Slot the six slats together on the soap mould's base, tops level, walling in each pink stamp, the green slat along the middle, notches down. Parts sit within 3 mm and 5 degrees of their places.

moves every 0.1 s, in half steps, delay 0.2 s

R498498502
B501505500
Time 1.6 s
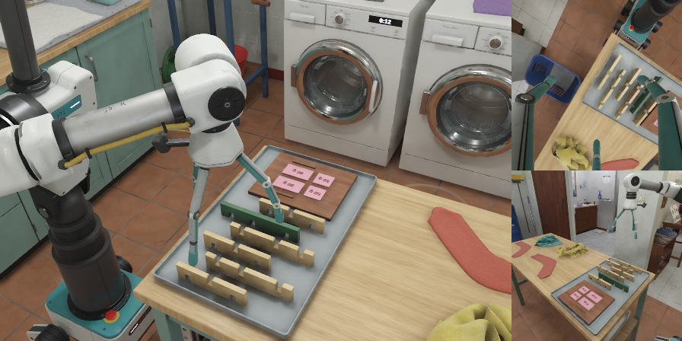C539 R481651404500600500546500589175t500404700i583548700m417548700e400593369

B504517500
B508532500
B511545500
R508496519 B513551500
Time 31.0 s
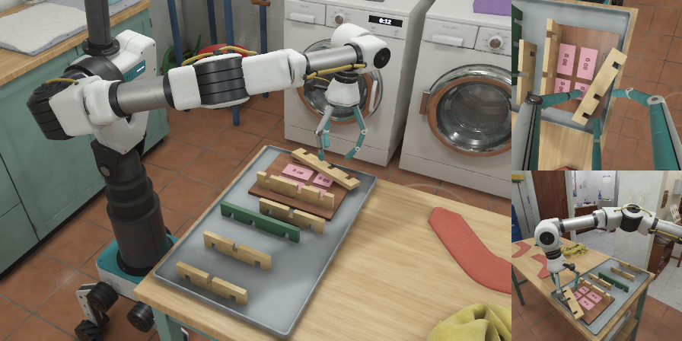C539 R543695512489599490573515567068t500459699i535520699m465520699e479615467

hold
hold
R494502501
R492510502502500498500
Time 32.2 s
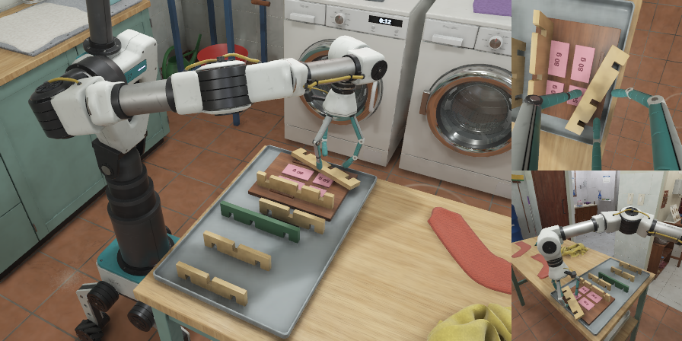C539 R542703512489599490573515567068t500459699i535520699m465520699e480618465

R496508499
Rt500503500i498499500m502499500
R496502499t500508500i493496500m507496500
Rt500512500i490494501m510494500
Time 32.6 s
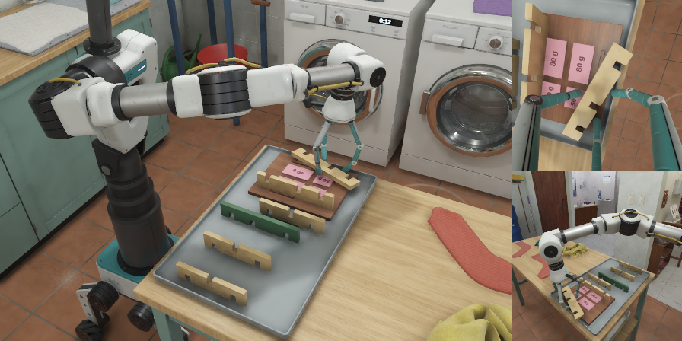C539 R542707512489599490573515567067t500459699i535520699m465520699e480620464

Rt500505500i490494501m509495500
Rt500499500i501500500m504498500
Rm504497500
Rt500506499i495496499m503498499
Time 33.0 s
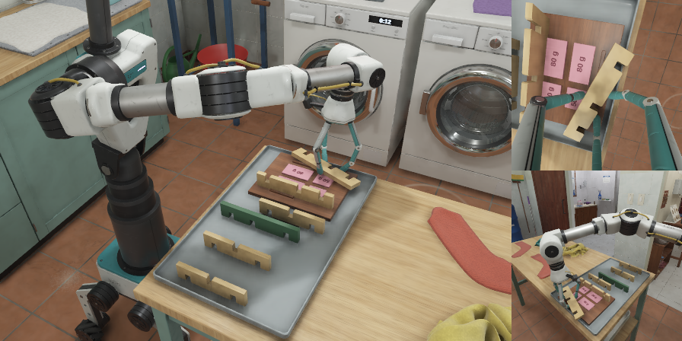C539 R541707512490599490573514567052t500467700i527517700m472517700e480620463

Rt500509498i490493498m507495498
hold
Ri496495499
Rt500507499i499495499m502495499
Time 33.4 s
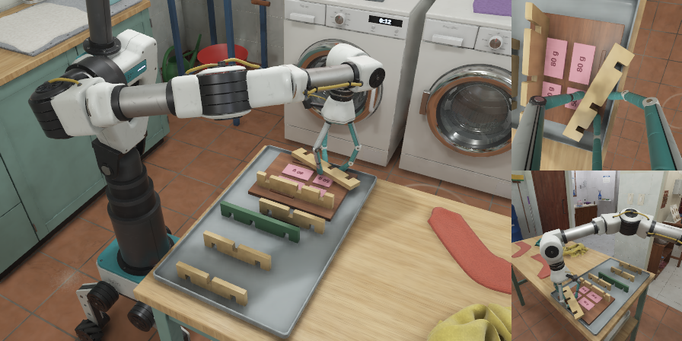C539 R541707512490599490573514567049t500467699i524516699m475516699e480620463

Ri499494499
R498496502m501494499
R498484502
R498468502i495495499m503496500
R498444502
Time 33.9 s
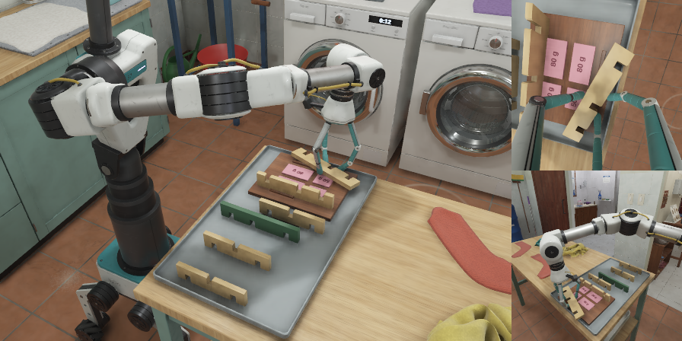C539 R541707512489599490573515567046t500466699i523515699m477515698e480620463

R498424502
R498412498500496500500
R496412493500486498500i498495499m503496499
R493428479503466497500
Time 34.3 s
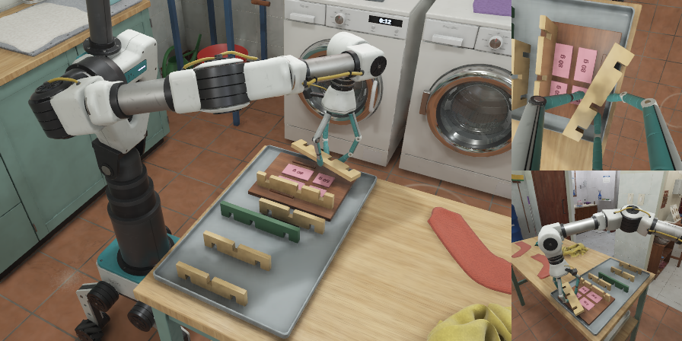C539 R541698512489599490573514567045t500466699i521515699m477515699e479616464

R489446466505442497500
R485468448509418496500
R484484436513400495500
R483492428515388495500
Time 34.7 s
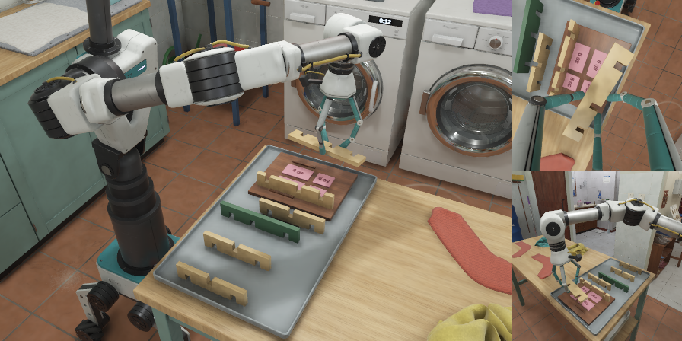C539 R541687508493599490557512581045t500466699i521515699m477515699e476609460

R482496424516384497500
R482498424516382501500
R484498424515382503500
R486498425514380507500i498494499m502495499
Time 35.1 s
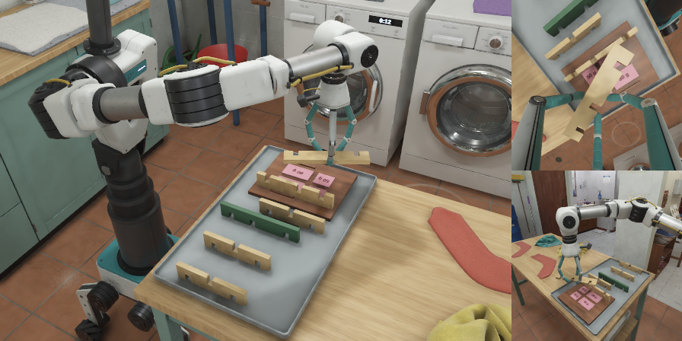C539 R538686496500600497498503600045t500466699i521515699m477515699e470609443

R488498425512380510500
R489498429513380512500
R489500429511382512500
R489498429509382512500
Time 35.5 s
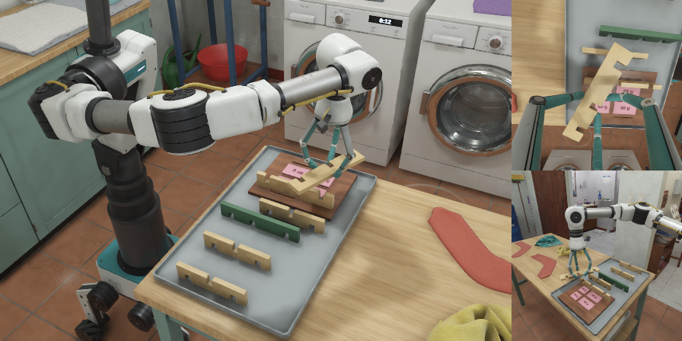C539 R536686483495600505435493576045t500466700i522515699m477515699e465615431

R487498431505380515500
R488498433501380516500
R488498435499380516500
R486498433497380515500e506488511
